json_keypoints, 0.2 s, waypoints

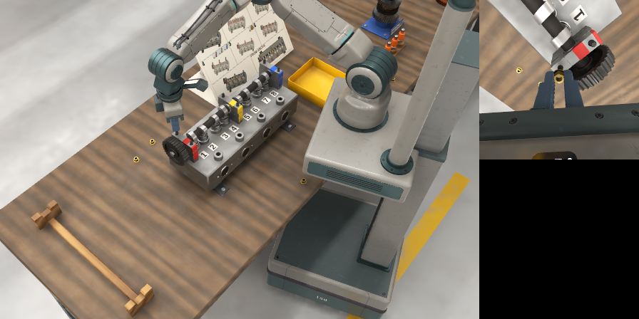R 537 280 226, 0 -1 -100, -57 82 -1, 12. Base. Camera 25 1101 1312, 22 -57 -80, -93 -36 0
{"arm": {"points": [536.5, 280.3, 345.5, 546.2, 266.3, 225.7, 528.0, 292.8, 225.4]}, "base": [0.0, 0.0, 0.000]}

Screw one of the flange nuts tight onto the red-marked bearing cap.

{"arm": {"points": [534.4, 280.6, 340.4, 542.3, 269.2, 220.5, 527.6, 290.7, 220.3]}, "base": [0.1, 0.0, 0.000]}
